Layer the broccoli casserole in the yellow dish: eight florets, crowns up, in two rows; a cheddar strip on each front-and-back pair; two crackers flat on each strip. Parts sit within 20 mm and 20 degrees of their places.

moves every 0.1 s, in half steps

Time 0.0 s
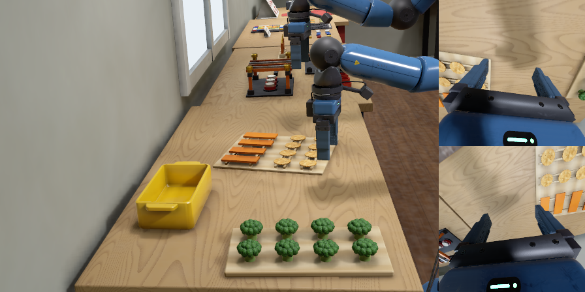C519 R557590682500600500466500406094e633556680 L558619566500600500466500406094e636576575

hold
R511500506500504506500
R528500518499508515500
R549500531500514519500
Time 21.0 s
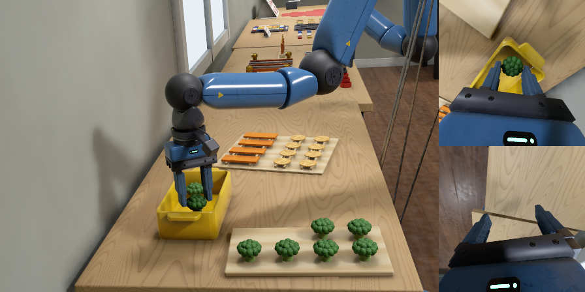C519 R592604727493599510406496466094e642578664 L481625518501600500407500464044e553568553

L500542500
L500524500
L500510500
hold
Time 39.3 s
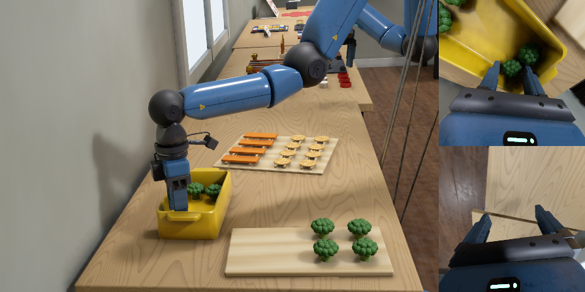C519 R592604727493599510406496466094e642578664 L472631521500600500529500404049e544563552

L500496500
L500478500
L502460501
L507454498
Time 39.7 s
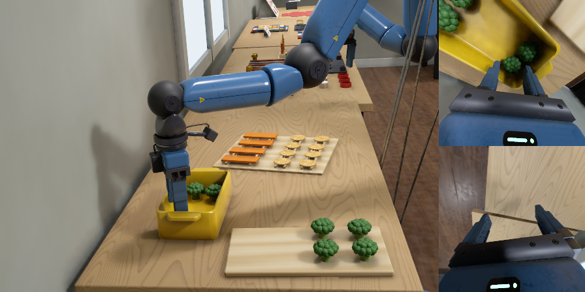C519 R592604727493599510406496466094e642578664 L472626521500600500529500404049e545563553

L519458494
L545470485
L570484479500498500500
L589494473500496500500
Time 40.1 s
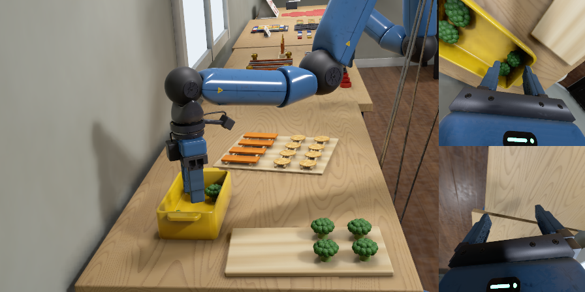C519 R592604727493599510406496466094e642578664 L481620518500600500529500404049e553568553

L601500468
L605500470501498498500
L605500470501496498500
L603504469
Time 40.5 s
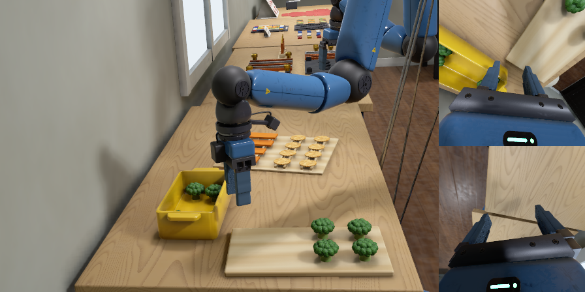C519 R592604727493599510406496466094e642578664 L507620510500600501532501405049e568574556

L603506469498496499500
L604508467
L603508469501498498500
L598506471501498498500
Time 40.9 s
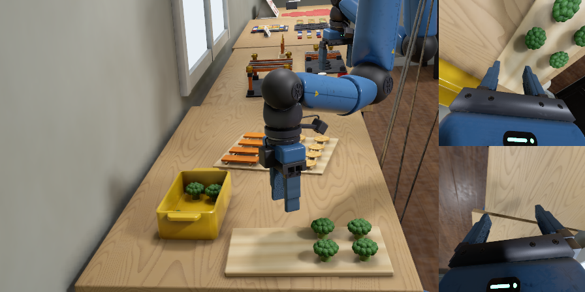C519 R592604727493599510406496466094e642578664 L530622504500600500534501406049e581577561

L587506472498496499500
L566504478
L544502487
L521500492501500498500
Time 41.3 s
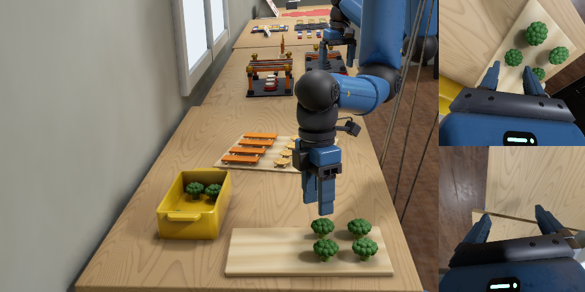C519 R592604727493599510406496466094e642578664 L543622500500600500535500407049e586578565

hold
hold
hold
L500520500500500500505
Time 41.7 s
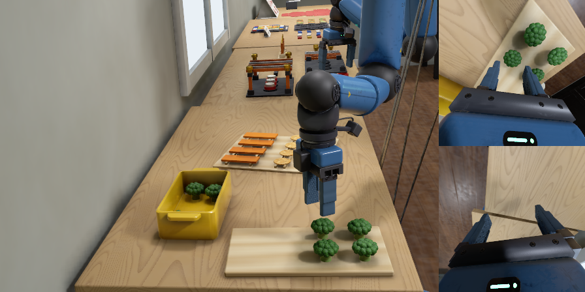C519 R592604727493599510406496466094e642578664 L543623499500600500535500407049e586578565

L502538501
L502540501
L500532500
L500524500
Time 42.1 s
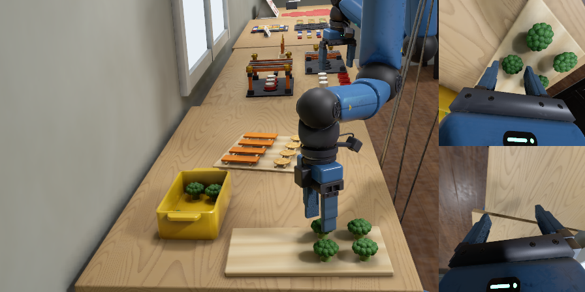C519 R592604727493599510406496466094e642578664 L543630499500600500535500407054e587578565

L500514500
L500506500
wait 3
L500498500500500500497
L500498500500500500496
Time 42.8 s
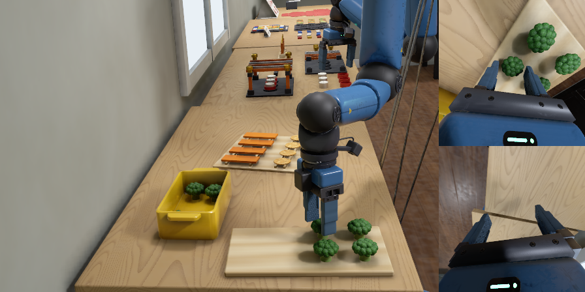C519 R592604727493599510406496466094e642578664 L543632499500600500535500407054e587578566

hold
hold
hold
L500500500500500500497
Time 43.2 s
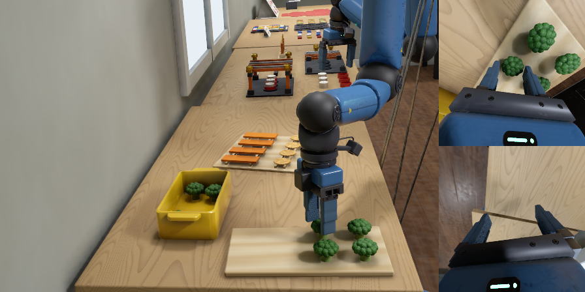C519 R592604727493599510406496466094e642578664 L543632499500600500535500407047e587578566

hold
L500500500500500500497
hold
hold
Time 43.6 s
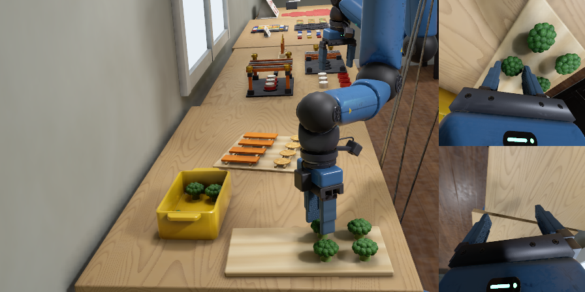C519 R592604727493599510406496466094e642578664 L543632499500600500535500407045e587578566

L500488500
L500470500
L497454501500500500497
L492448506500500500496
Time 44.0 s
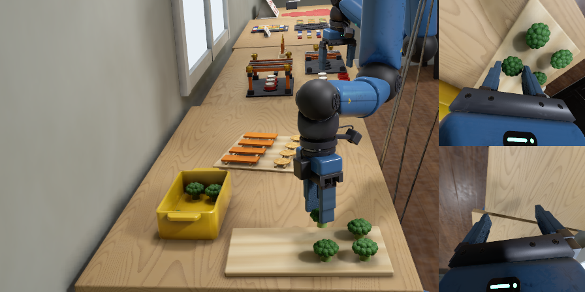C519 R592604727493599510406496466094e642578664 L542625500500600500536500407044e587578565

L477452518500498500508
L453460533
L434472547
L422482556500498500500
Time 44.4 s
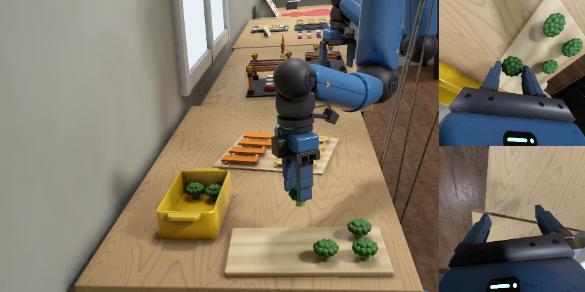C519 R592604727493599510406496466094e642578664 L533617506500600500536500407044e584578565

L417490559
L417496559502498501500
L417500561
L417500559502498501500
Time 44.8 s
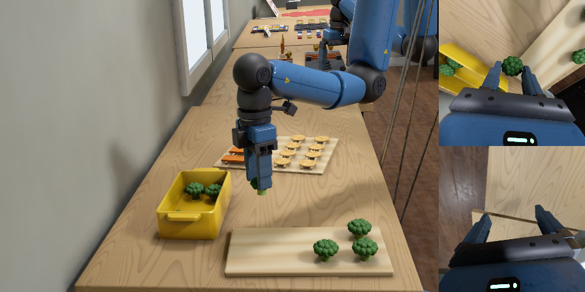C519 R592604727493599510406496466094e642578664 L513616521501600500538500407045e578577564

L417500559499496502500
L417500561
L420500558502498501500
L425500553502498501500
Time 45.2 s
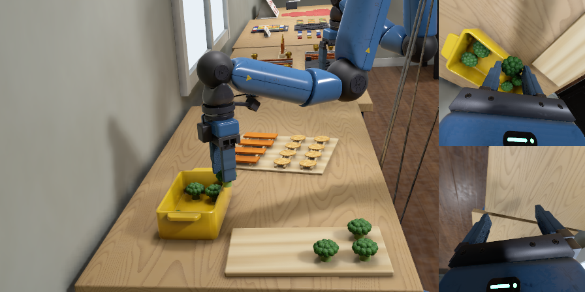C519 R592604727493599510406496466094e642578664 L495616534501600500540500408045e568575563

L439500545
L458498532
L477498518
L490498505
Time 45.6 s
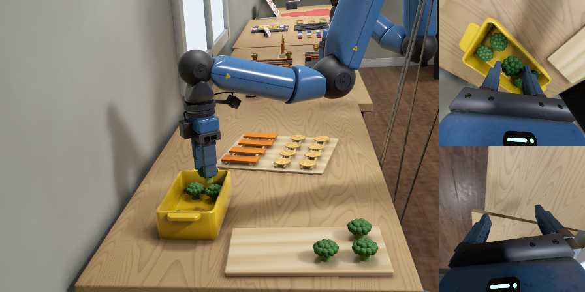C519 R592604727493599510406496466094e642578664 L486616540500600500540500408045e561573563

hold
hold
L502500501500498500500
hold
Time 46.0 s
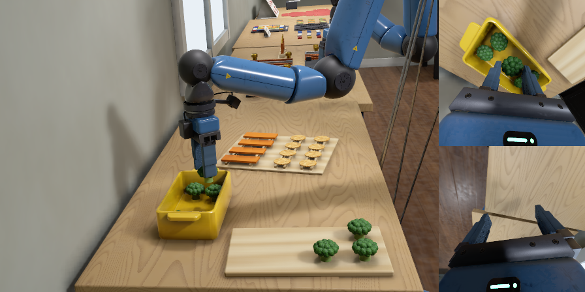C519 R592604727493599510406496466094e642578664 L486616540500600500541500409045e561573563

L500500500
L501516498
L503546499
L503562499
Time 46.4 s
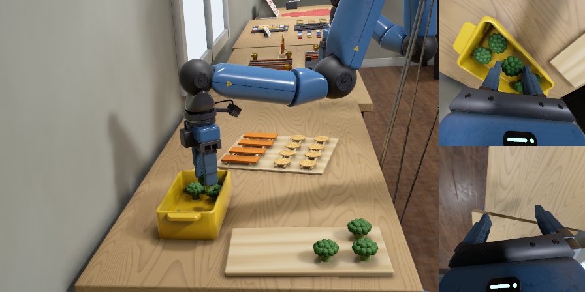C519 R592604727493599510406496466094e642578664 L487623540501600500541500409045e562573564

L502560501
L500544500
L500524500
L500508500
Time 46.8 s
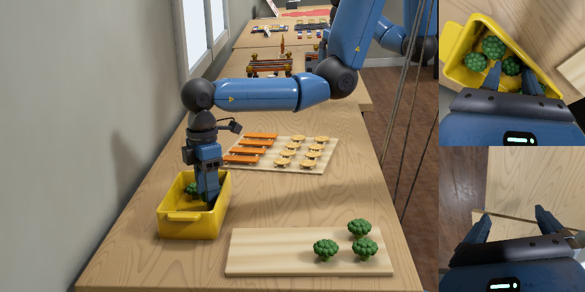C519 R592604727493599510406496466094e642578664 L487631540500600500541500409045e563574564

hold
hold
L500500500500500500510
L500500500500500500504
hold
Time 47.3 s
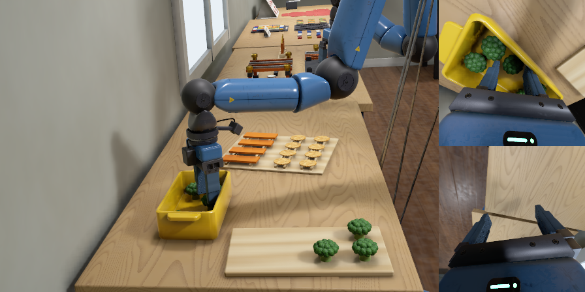C519 R592604727493599510406496466094e642578664 L487632540500600500541500409054e563574564

hold
hold
hold
L500496500
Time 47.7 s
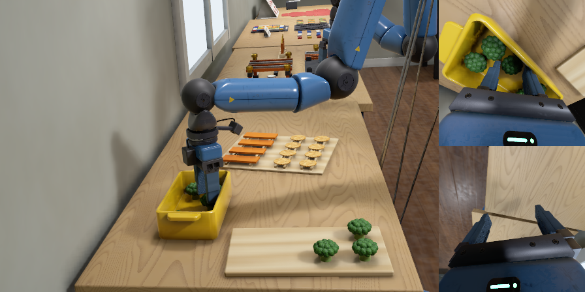C519 R592604727493599510406496466094e642578664 L487631540500600500541500409049e563574564

L500478500
L501460498
L504454495
L512458489
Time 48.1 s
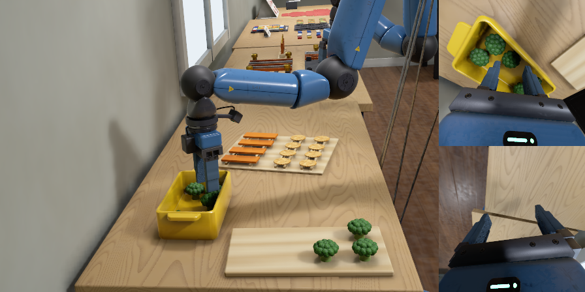C519 R592604727493599510406496466094e642578664 L487623539500600500541500409049e563574564

L529472470
L546486450
L561494436
L569498426
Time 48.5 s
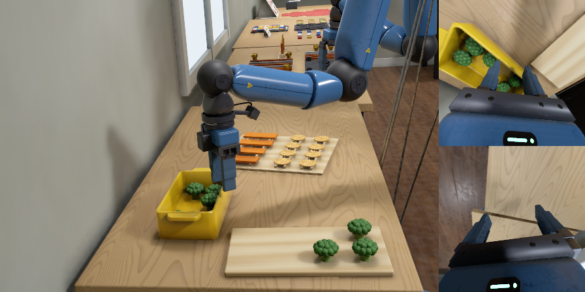C519 R592604727493599510406496466094e642578664 L498620528500600500541500409049e568575562

L573500421
L573500421
L571502425
L572504423
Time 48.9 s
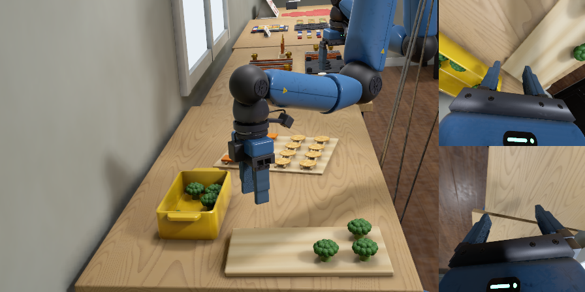C519 R592604727493599510406496466094e642578664 L514620510500600500541500409049e575576560

L570506422
L572506423
L572506423
L570504422
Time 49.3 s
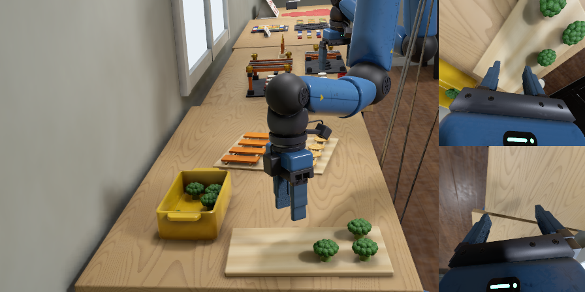C519 R592604727493599510406496466094e642578664 L530622493500600501541500409049e578576556

L566504427
L559502435
L546502452
L530500468
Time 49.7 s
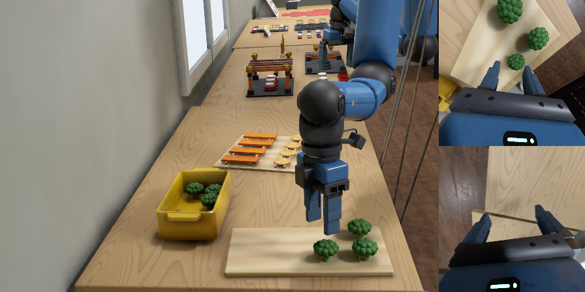C519 R592604727493599510406496466094e642578664 L542622481500600500541500409049e579575550

L514498484
L504498495
hold
hold
hold
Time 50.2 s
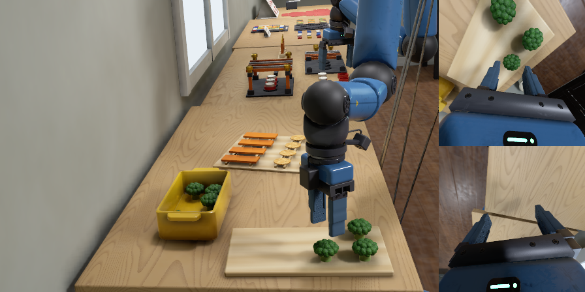C519 R592604727493599510406496466094e642578664 L543622479500600500541500409049e580575549

L502520501500500500506
L504540501
L502542501
L500532500
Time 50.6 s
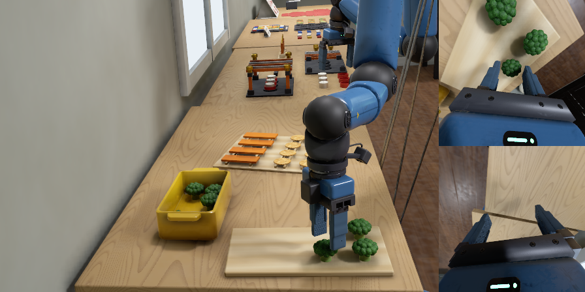C519 R592604727493599510406496466094e642578664 L543630479500600500541500409053e580575550

L500522500
L500514500
hold
hold
hold
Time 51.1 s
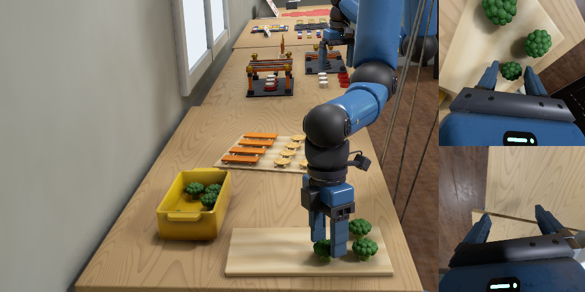C519 R592604727493599510406496466094e642578664 L543632479500600500541500409055e580575550

L500500500500500500497
L500500500500500500496
hold
hold
L500500500500500500497
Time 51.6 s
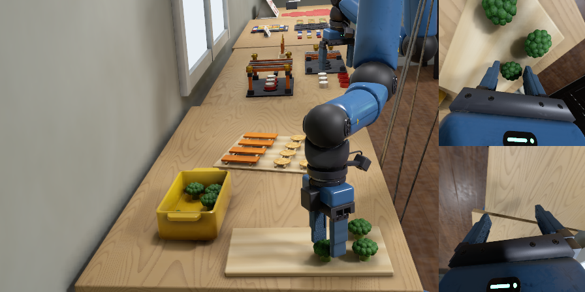C519 R592604727493599510406496466094e642578664 L543632479500600500541500409051e580575550

hold
L500498500500500500497
hold
hold
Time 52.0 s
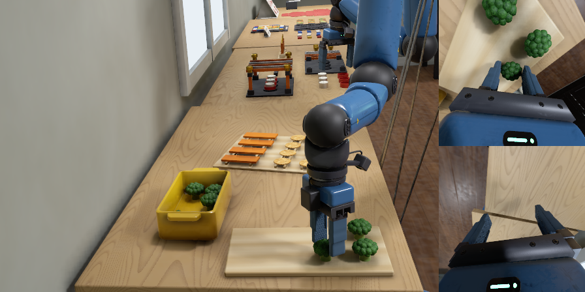C519 R592604727493599510406496466094e642578664 L543632479500600500541500409045e580575550

L500500500500500500497
hold
hold
L500488500
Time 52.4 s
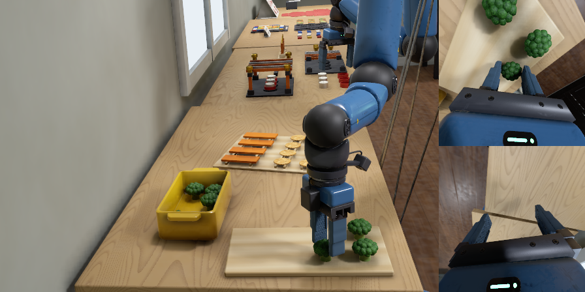C519 R592604727493599510406496466094e642578664 L543632479500600500541500409044e580575550

L500468500
L497452503
L491446509
L472452522
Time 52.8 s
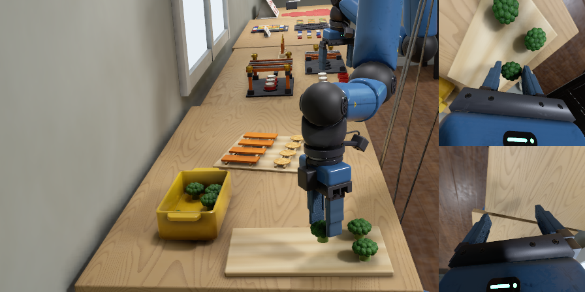C519 R592604727493599510406496466094e642578664 L542623480500600500541500409044e580575550

L446464541
L427474556
L418484563
L415490566
